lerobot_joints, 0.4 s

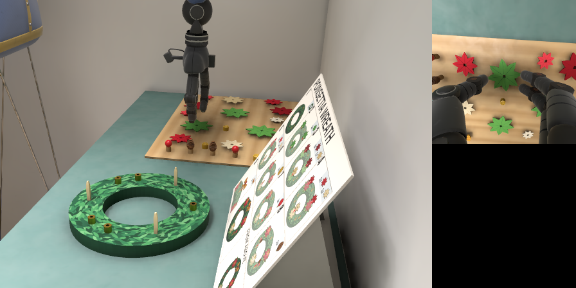R joints 108 12 -128 112 -52 4 99, 640 19 61, 0 0 -100, 4 100 0, 64, tips 0 -44 176, 15 43 178, -15 43 178. Torso joints 763. Base. Camera 798 -1172 476, -7 92 -40, 99 10 3
{"j1.pos": 108.1, "j2.pos": 11.9, "j3.pos": -128.0, "j4.pos": 112.4, "j5.pos": -52.2, "j6.pos": 4.3, "j7.pos": 98.5, "grip.pos": 42, "thumb_x.pos": 0.0, "thumb_y.pos": -44.0, "thumb_z.pos": 176.4, "index_x.pos": 15.2, "index_y.pos": 42.6, "index_z.pos": 177.8, "middle_x.pos": -15.2, "middle_y.pos": 42.9, "middle_z.pos": 177.8, "t1.pos": 762.8, "forward.pos": 0.0, "left.pos": 0.0, "turn_left.pos": 0.0}

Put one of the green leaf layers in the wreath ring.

{"j1.pos": 107.9, "j2.pos": 11.8, "j3.pos": -128.1, "j4.pos": 112.3, "j5.pos": -52.2, "j6.pos": 4.1, "j7.pos": 98.5, "grip.pos": 43, "thumb_x.pos": 0.0, "thumb_y.pos": -44.4, "thumb_z.pos": 176.4, "index_x.pos": 15.2, "index_y.pos": 43.1, "index_z.pos": 177.8, "middle_x.pos": -15.2, "middle_y.pos": 43.3, "middle_z.pos": 177.8, "t1.pos": 762.8, "forward.pos": -0.1, "left.pos": -0.1, "turn_left.pos": 0.0}
